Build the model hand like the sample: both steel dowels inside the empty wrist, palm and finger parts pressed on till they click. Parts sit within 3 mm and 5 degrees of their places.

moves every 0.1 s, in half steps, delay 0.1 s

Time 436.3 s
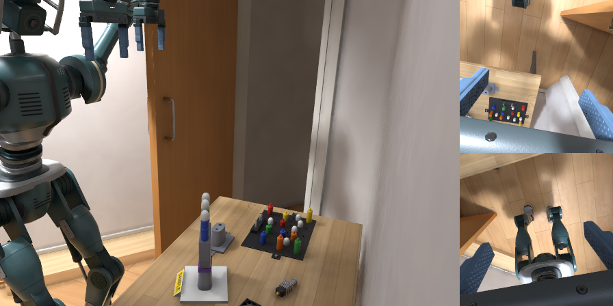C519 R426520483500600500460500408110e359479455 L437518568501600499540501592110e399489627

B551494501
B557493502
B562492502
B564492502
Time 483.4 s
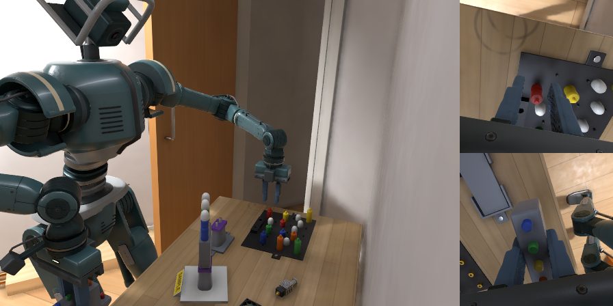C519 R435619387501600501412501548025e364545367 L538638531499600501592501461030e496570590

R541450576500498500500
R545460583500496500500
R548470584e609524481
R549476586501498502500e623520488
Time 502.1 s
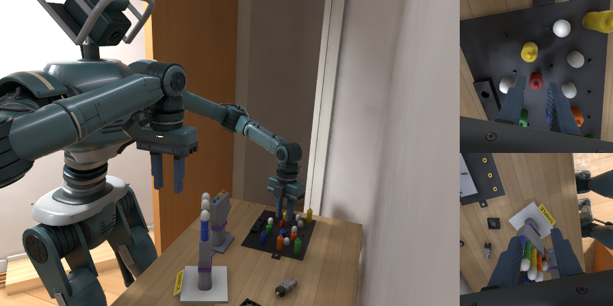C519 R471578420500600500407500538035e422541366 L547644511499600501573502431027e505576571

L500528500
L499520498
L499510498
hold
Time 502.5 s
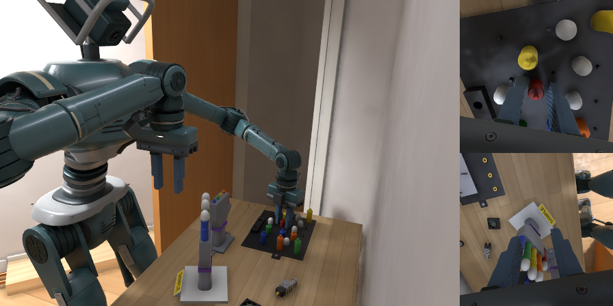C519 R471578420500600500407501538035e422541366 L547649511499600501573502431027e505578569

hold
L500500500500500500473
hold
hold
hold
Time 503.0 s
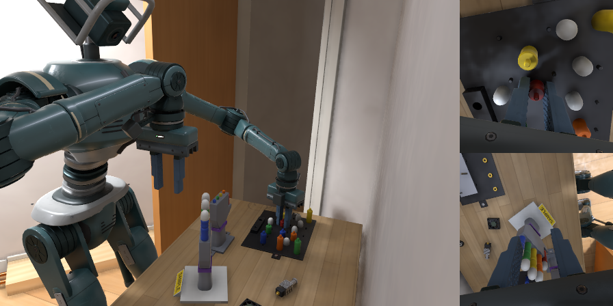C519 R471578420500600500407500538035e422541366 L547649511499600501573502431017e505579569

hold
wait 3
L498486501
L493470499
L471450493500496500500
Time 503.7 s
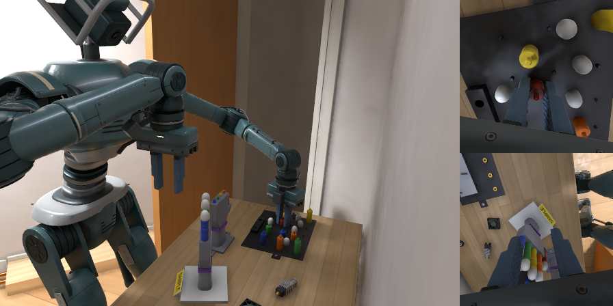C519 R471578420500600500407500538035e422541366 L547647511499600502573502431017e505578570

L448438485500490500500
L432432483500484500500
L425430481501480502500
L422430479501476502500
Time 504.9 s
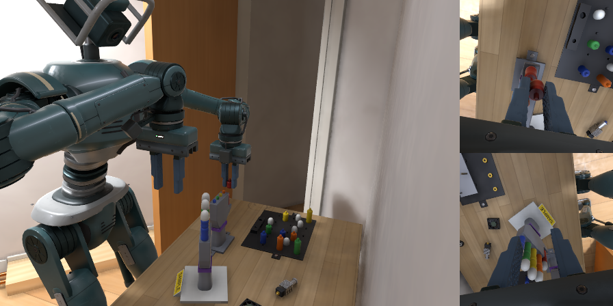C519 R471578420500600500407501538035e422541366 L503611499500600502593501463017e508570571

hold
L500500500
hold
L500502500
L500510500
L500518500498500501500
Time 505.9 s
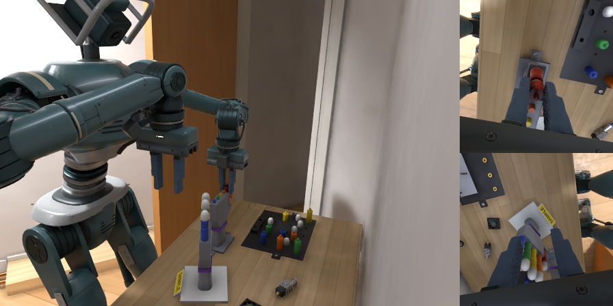C519 R471578420500600500407500538035e422541366 L502615498499600501593501463017e507571571

L500520500
L498526501
L498526501
L498526501
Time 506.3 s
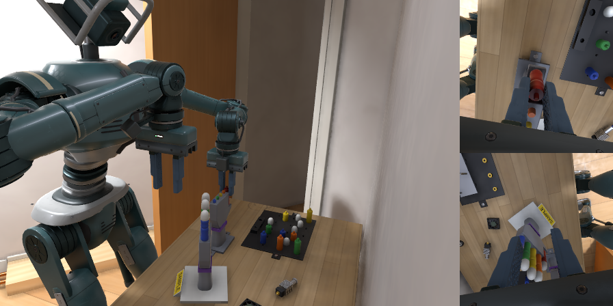C519 R470577420501600500407501538035e422541366 L502617498500600501593500463017e507572572

hold
hold
L498510501
L498498501
L498496501
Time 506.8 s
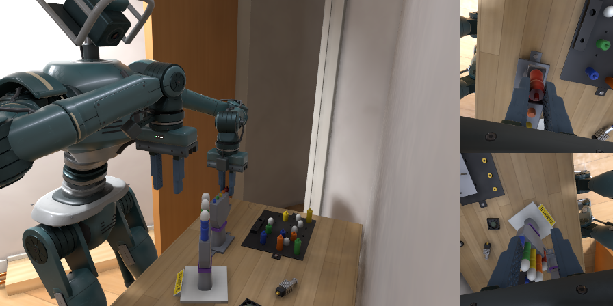C519 R471578420500600500407500538035e422541366 L502617498500600501593501463017e507572572

hold
hold
hold
L500496500501500502513
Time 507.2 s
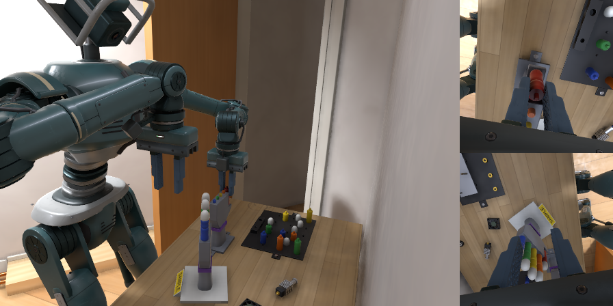C519 R471578420500600500407500538035e422541366 L502617498500600501593501463017e507572572

hold
hold
L500500500
L500498500
L500490500499500498500
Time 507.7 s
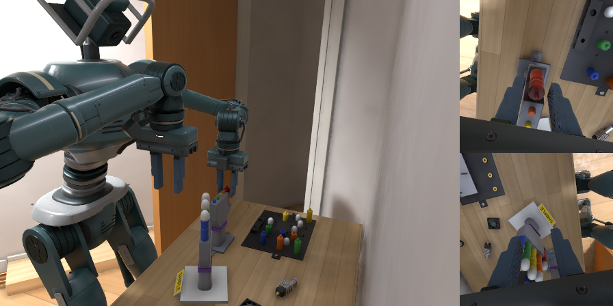C519 R471578420500600500407501538035e422541366 L502616499499600501593501463030e507572572

L504478498
L517456495
L535444490e518458486
L561468479500498500500e518462486
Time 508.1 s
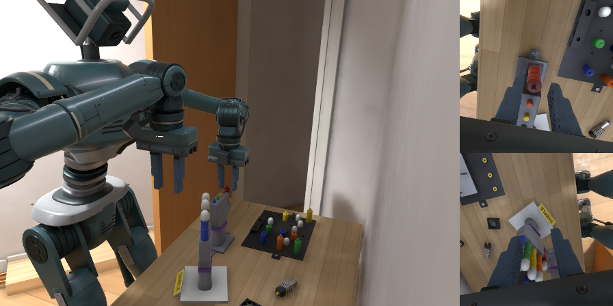C519 R471578420500600500407501538035e422541366 L503611498500600501593500463030e508569571

L582506472e512484478
L588538472e508504473
L582556474500498500500
L577566477
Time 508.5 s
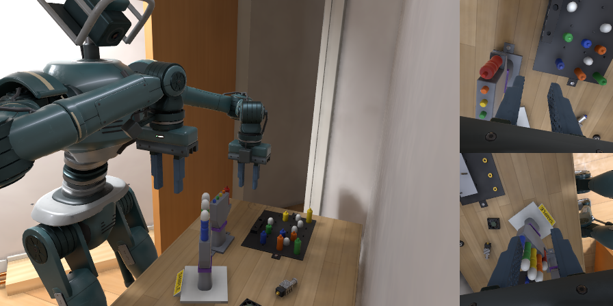C519 R471578420500600500407501538035e422541366 L519610493499600501593501464030e511565566

L572572476499498498500
L569576478499498498500
L565580479500498500500
L558578482
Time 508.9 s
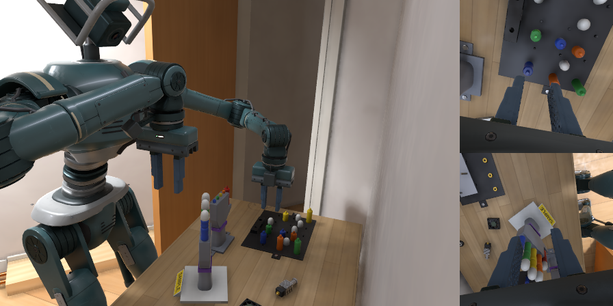C519 R471578420500600500407501538035e422541366 L535625488499600501594502466030e512570558

L548572484
L530556490
L516536496
L506518500
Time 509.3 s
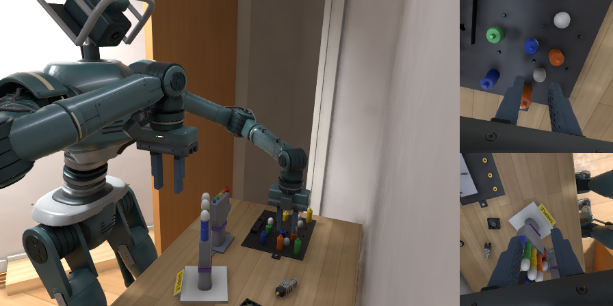C519 R471578420500600500407501538035e422541366 L545640485498600501594502466030e511575549

L502506499
hold
hold
L500508500502498499500
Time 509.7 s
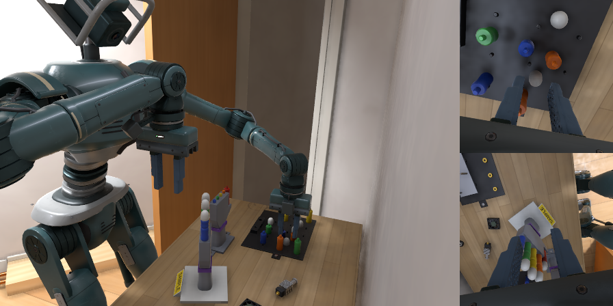C519 R471578420500600500407501538035e422541366 L546642485499600501594501466030e511576549

L500516500
L498524501
L498528501
L500524500
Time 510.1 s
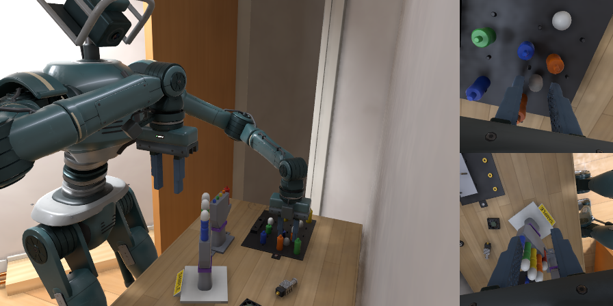C519 R471578420500600500407500538035e422541366 L546646485499600502594501467030e510577548

L500516500
L500508500
L500504500
hold
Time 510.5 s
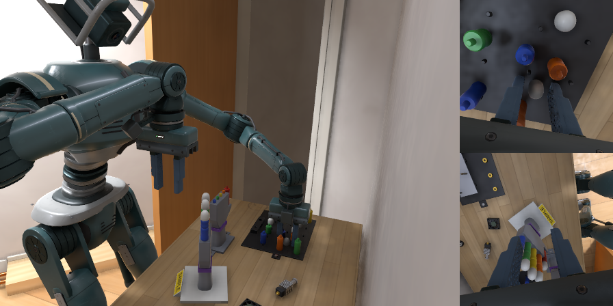C519 R471578420500600500407501538035e422541366 L546649485499600502594501467030e509579547

L500500500500500500470
hold
hold
hold
hold
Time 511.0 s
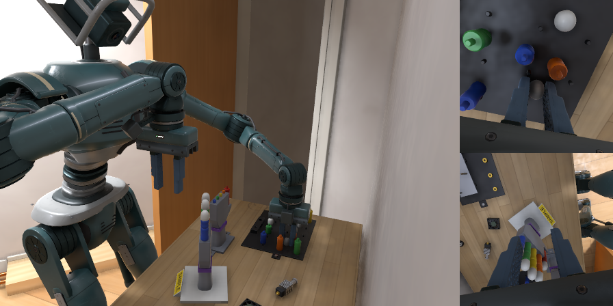C519 R471578420500600500407501538035e422541366 L546649485499600502594501467017e509579547

hold
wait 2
L498488501
L496474502
L484454504
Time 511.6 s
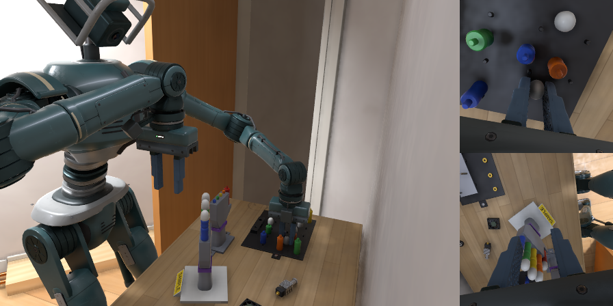C519 R471578420500600500407500538035e422541366 L546648485499600502594501467017e510578547

L467440509
L452430516
L443428519
L435430521
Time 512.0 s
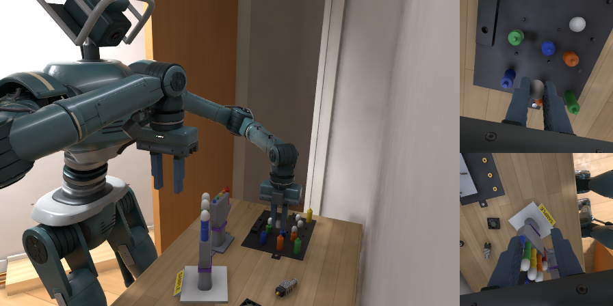C519 R471578420500600500407500538035e422541366 L538634488500600502594501467017e510575554

L430434520501502502500
L429436523501504502500
L429438523
L427440522500502500500
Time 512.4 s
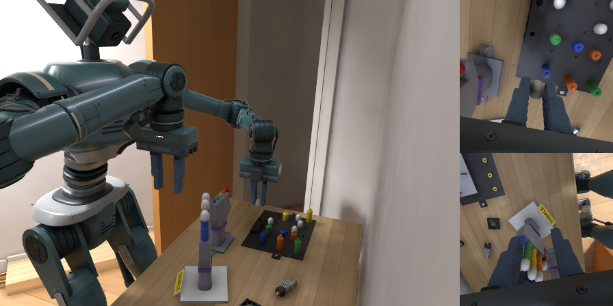C519 R471578420500600500407500538035e422541366 L523619492500600502594501466017e510571563

L425444523
L428450524501502502500
L433462521e502474514
L452482514e504472514
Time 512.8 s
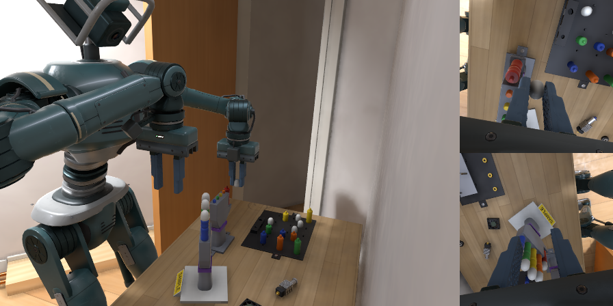C519 R471578420500600500407500538035e422541366 L507607497500600501593500464017e509567569

L471498508e502482510
L486502504
hold
hold
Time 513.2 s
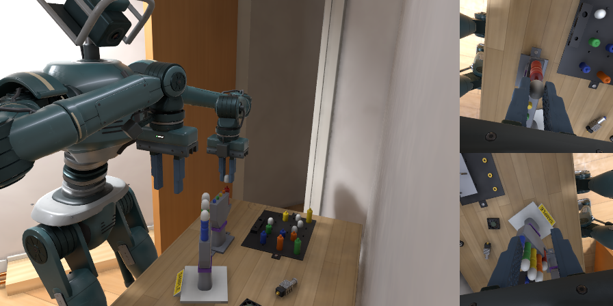C519 R471578420500600500407500538035e422541366 L502606498500600502593501464017e510563571

hold
L502510499
L502518499
L500520500
L500518500
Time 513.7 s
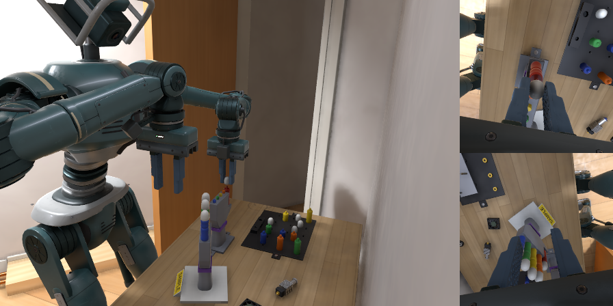C519 R471578420500600500407501538035e422541366 L502608498500600502593501464017e510564571

L500520500
L500522500
L500526500
L500526500
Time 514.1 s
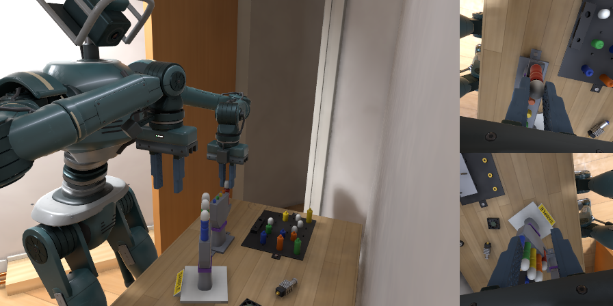C519 R470577420501600500407501538035e422541366 L502611498500600502593501464017e509565571

L498524501
hold
hold
L500510500
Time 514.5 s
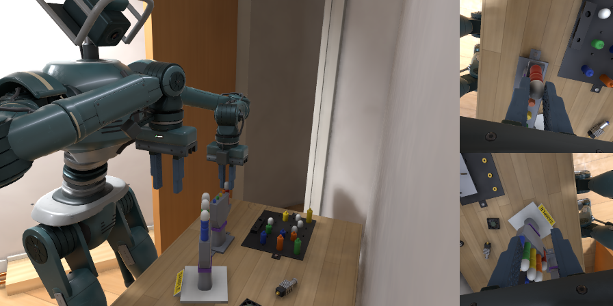C519 R470578420501600500407501538035e422541366 L502612498501600501593500464017e509566571

L500498500
L500496500
hold
hold
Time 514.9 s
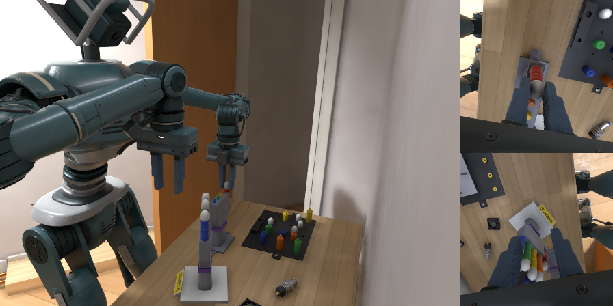C519 R471578420500600500407500538035e422541366 L502612498500600502593501464017e509566571

hold
L500496500500502500513
hold
L500496500500500500500
hold
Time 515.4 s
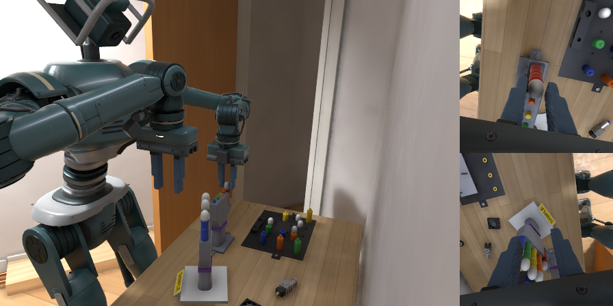C519 R471577420500600500407501538035e422541366 L502611498500600502593501464027e509565571

L500500500
L500490500
L504476498
L514454492
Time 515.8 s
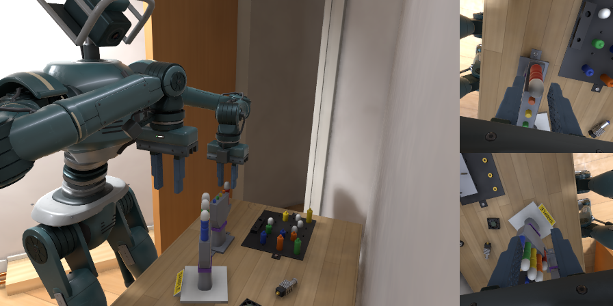C519 R471578420500600500407500538035e422541366 L502610498500600502593501464030e509565571

L529444486
L549484477
L566534470500502500500
L568568470
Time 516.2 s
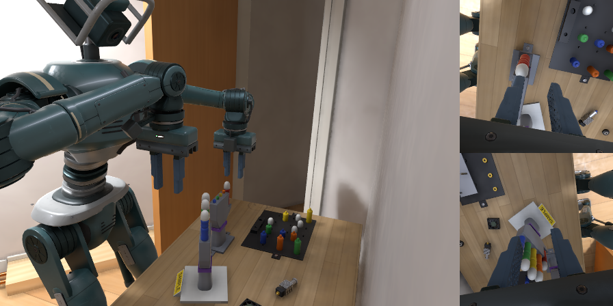C519 R471578420500600500407501538035e422541366 L508602495499600501593501464030e511562568

L559580471500502500500
L552588474
L547592478499502498500
L542588480
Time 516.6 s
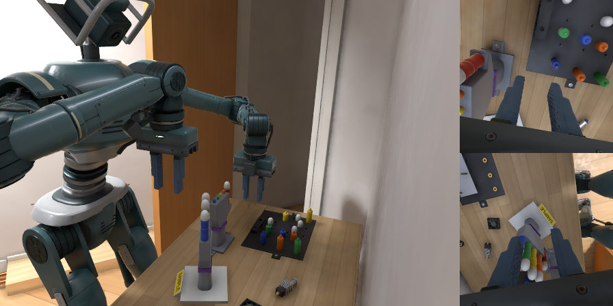C519 R471578420500600500407501538035e422541366 L521619489499600502593502463030e511568562

L534580484e497522477
L522560491
L511538495
L504520498
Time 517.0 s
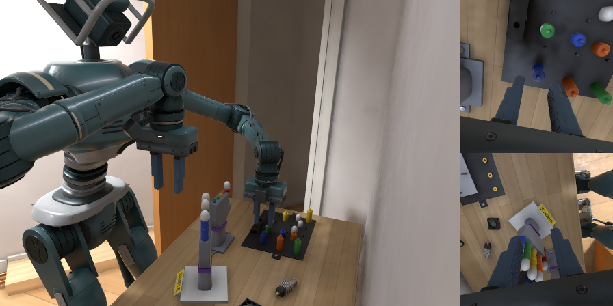C519 R471578420500600500407501538035e422541366 L529635486499600502592501462030e511573557

hold
hold
hold
L500512500
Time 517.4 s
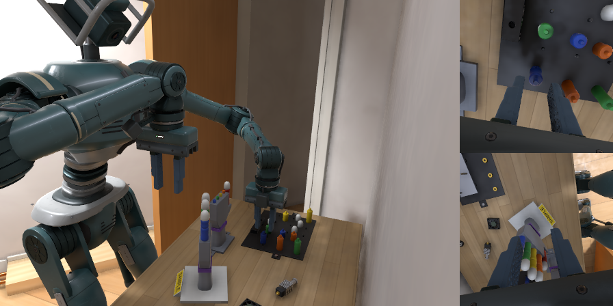C519 R471578420500600500407501538035e422541366 L529638486500600502592501462030e510574557

L500524500501502502500
L500534500
L500540500
L498536501
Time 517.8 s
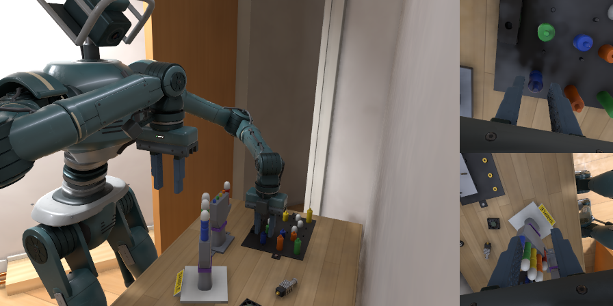C519 R471578420500600500407500538035e422541366 L529644486499600502592502461030e510576556

L498524501
L500512500
hold
hold
